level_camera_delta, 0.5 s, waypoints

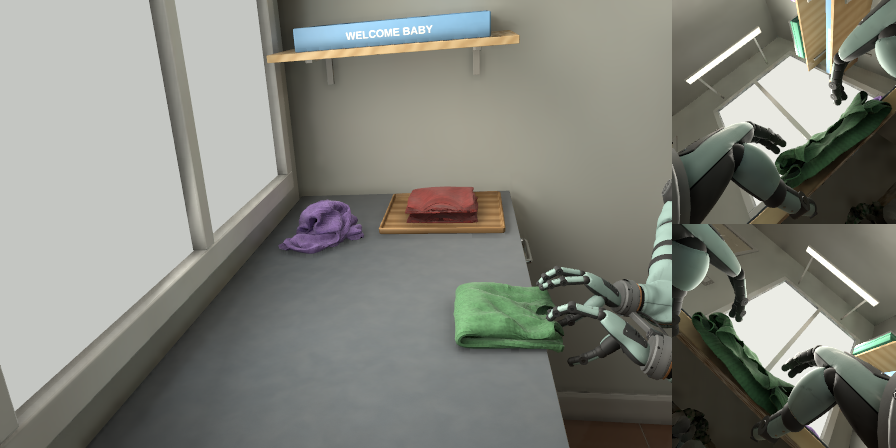R 340 509 955, -92 38 2, -38 -92 0, 72, tips 12 -3 104, 18 81 106, 3 82 105. L 314 501 829, -84 38 38, 35 93 -15, 72, tips 12 3 104, 18 -82 105, 3 -81 105. Base. Camera 1290, -3 32 95, 100 9 0

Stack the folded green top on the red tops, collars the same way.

R467493507500500500500t500500500i500500500m500500500 L467491507500500500501t500500500i500501500m500500500 B500500500
